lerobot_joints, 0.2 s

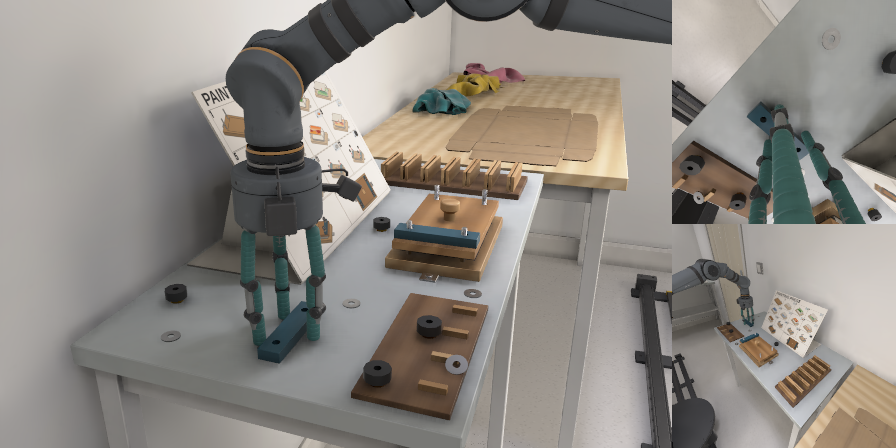R joints -3 -10 66 57 -18 66 -94, 694 118 16, 0 0 -100, 100 -2 0, 58. Torso joints 731. Base. Camera 386 721 416, 34 -86 -37, -93 -36 -2
{"j1.pos": -2.7, "j2.pos": -10.3, "j3.pos": 66.4, "j4.pos": 57.5, "j5.pos": -17.8, "j6.pos": 65.9, "j7.pos": -93.8, "grip.pos": 45, "t1.pos": 731.1, "forward.pos": 0.0, "left.pos": 0.0, "turn_left.pos": 0.0}

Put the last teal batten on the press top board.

{"j1.pos": -2.7, "j2.pos": -10.3, "j3.pos": 66.4, "j4.pos": 57.5, "j5.pos": -17.9, "j6.pos": 66.0, "j7.pos": -93.8, "grip.pos": 24, "t1.pos": 731.1, "forward.pos": 0.0, "left.pos": -0.2, "turn_left.pos": 0.0}
